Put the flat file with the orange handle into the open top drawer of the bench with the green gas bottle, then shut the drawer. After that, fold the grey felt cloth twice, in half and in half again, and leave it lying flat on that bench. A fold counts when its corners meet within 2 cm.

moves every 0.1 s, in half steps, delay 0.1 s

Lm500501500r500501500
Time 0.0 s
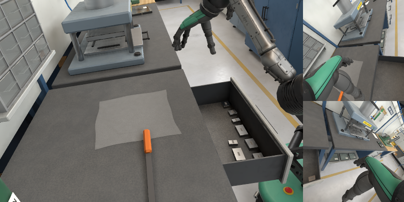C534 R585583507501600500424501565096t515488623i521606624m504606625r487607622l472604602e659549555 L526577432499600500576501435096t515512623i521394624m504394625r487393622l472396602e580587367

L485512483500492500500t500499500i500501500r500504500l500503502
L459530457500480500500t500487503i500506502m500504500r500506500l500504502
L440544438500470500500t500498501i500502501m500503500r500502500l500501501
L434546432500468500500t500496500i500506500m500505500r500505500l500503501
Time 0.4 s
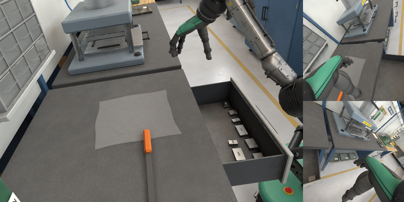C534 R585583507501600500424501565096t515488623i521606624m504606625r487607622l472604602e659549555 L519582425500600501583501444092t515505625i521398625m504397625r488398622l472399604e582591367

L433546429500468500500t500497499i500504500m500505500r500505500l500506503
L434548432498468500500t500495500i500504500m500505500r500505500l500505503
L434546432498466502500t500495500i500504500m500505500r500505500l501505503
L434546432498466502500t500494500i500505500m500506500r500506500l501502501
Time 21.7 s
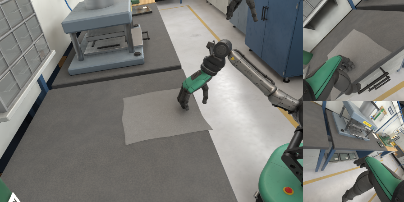C534 R585583507501600500424501565096t515488623i521606624m504606625r487607622l472604602e659549555 L523627427506600500600494501051t514486624i521421625m504421625r487420622l472418610e605623389

hold
hold
L500502498
L502504500
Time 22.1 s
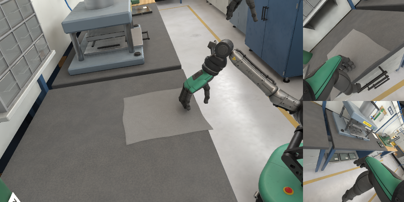C534 R585583507501600500424501565096t515488623i521606624m504606625r487607622l472604602e659549555 L523627427507600500600493501050t514486624i521421625m504421625r487420622l472418610e605623389

L506504500
L512502501
L516502501
L516502501
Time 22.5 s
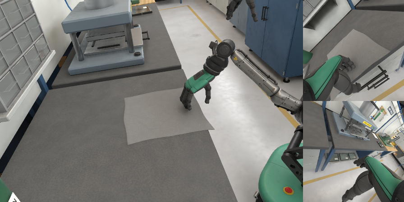C534 R585583507501600500424501565096t515488623i521606624m504606625r487607622l472604602e659549555 L525627427506600500600494501051t514486624i521421625m504421625r487420622l472418610e606624389

L510502501m500499500
hold
Li500500501
hold
L502500498
L502480496
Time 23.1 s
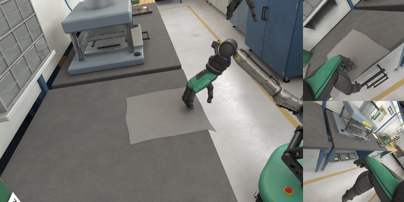C534 R585583507501600500424501565096t515488623i521606624m504606625r487607622l472604602e659549555 L526627427506600500600494501051t514486624i521421626m504420625r487420622l472418610e607624388

L503456492500500500500
L510456471501504512500i500501499m500501500
L520476445504508526500i500500499
L529492428506508534500
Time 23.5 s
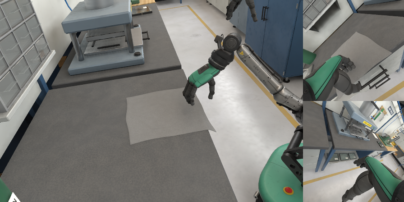C534 R584583507501600499424501565096t515488623i521606624m504606625r487607622l472604602e659549555 L528620422498600501600502498050t514486624i521421625m504421625r487420622l472418610e611624385

L531496422506508536500
L529500420504510536500e638496471
L527502420504510536500e641472459
L527502420504508536500e642448447
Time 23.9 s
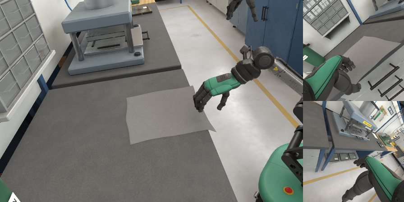C534 R585583507501600499424501565096t515488623i521606624m504606625r487607622l472604602e659549555 L533620406473596506596528492050t514486624i521421625m504421625r487420622l472418610e639623378

L527504424504508536500e634430447
L522512445506510536500e615430463
L514524471506510536500e587444486
L507534490506510536500
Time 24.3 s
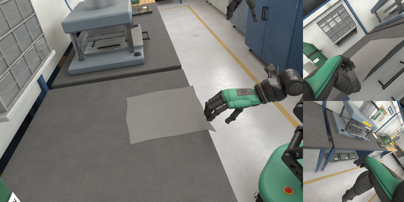C534 R585583507501600500424501565096t515488623i521606624m504606625r487607622l472604602e659549555 L537621395453587511587549488050t514486624i521420625m504421625r487420622l472418610e658613371

L504538498506508536500
L502538502506508536500
L500538502506508536500
L494532502504508530500
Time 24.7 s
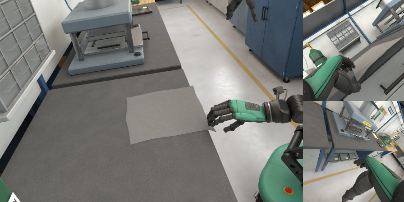C534 R585583507501600500424501565096t515488623i521606624m504606625r487607622l472604602e659549555 L536629395431570518568571485050t514486624i521420625m504421625r487420622l472418610e667601365

L486526503502506524500
L473514508503504514500
L467504512t501499500i500501500r500501500l500501500
L467498512
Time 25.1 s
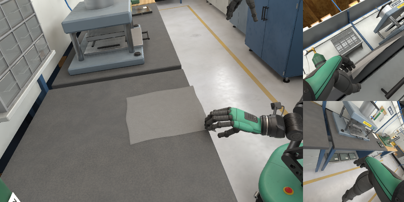C534 R585583507501600500424501565096t515488623i521606624m504606625r487607622l472604602e659549555 L532632396424561521559579484050t515486624i521421625m504421625r487420622l472418610e660600360

L471496508t500498500i500502500m500502500r500502500
L482492503t500498500i500501500m500501500r500503500l500503500
L494490500t500493499i500503500m500502500r500505500l500506500
L504490500t500496500i500504500m500504500l500502500
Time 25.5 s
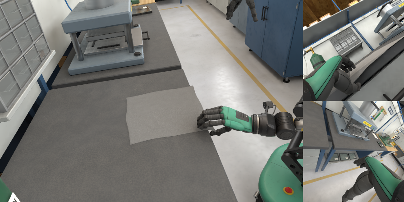C534 R585583507501600500424501565096t515488623i521606624m504606625r487607622l472604602e659549555 L528631397424561521559579484045t515483624i521423625m504422625r487424622l472422610e657604361

L506490500t500496500i500504500m500505500r500505500l500503500
L506488498t500497500i500505500m500505500r500505500l500504500
L504490498t500496500i500504500m500505500r500505500
L504490498t500496500i500504500m500505500r500505500l501504500
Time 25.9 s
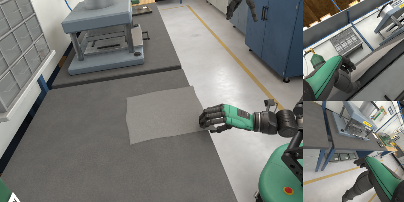C534 R585583507501600500424501565096t515488623i521606624m504606625r487607622l472604602e659549555 L529629397424561521559579484034t515478624i521429625m504429625r487430622l472427610e659603361

L506490498t500495500i500506500m500506500r500505500l501506500
L508494499t500490500i500510500m500505500r500505500
L508500499t500496500i500504500m500505500r500505500l500505500
L508504499t500496500i500505500m500505500r500505500l500505500
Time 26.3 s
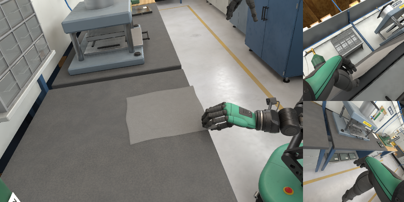C534 R585583507501600500424501565096t515488623i521606624m504606625r487607622l472604602e659549555 L530628397424561521559579484020t515471624i521436625m504435625r487436622l473432610e660602361

L508506499t500497500i500505500m500505500r500505500l500506500
Lt500496500m500505500r500505500l500506500
L502502498t500496500i500505500m500505500r500505500l500506499
Lt500496500i500505500m500505500r500506500l500506499
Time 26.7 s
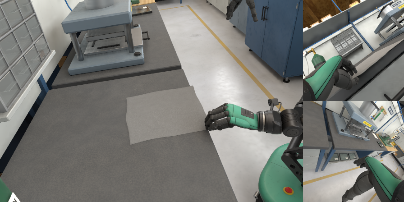C534 R585583507501600500424501565096t515488623i521606624m504606625r487607622l472604602e659549555 L531629397424561521559579484009t515466624i521442625m504442625r487443622l473441609e661601360

Lt500496500i500505500m500505500r500506500l500506500
Lt499495500i500505500m500505500r500506500
Lt499495500i500505500m500505500r500506500l500505500
Lt500495500i500506499m500505500l500505500
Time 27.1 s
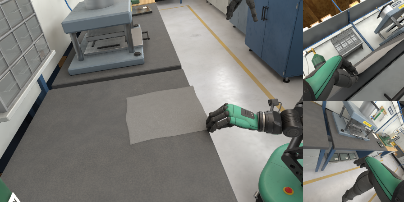C534 R585583507501600500424501565096t515488623i521606624m504606625r487607622l472604602e659549555 L531629397424561521559579484000t515462625i521447626m504448626r487450622l472447609e661601360

Lt500494500i500506498m500505500
Lt500492499
Lt501492497i499505498m500502498
Lt502485495i498509497m500505497
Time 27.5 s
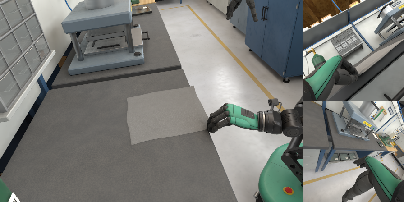C534 R585583507501600500424501565096t515488623i521606624m504606625r487607622l472604602e659549555 L531629397424561521559579484000t515461626i522449626m504450627r487453622l472451609e661601360

L500500498t502479492i498513495m501507496
Lt503478492
hold
hold
L489460507501492490500
